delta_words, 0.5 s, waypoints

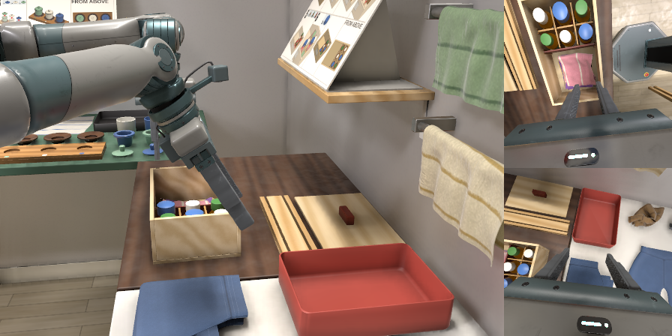R -22 341 734, 49 87 9, 19 0 -98, 90. L -189 374 1094, 0 100 0, -98 0 -18, 40. Base. Camera 532, 0 35 94, 100 0 0

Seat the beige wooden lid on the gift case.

R right 31 down 14 away 68 cw 1 tipright 1 L up 1 away 28 tipnear 4 tipright 1 open 14 B500500500
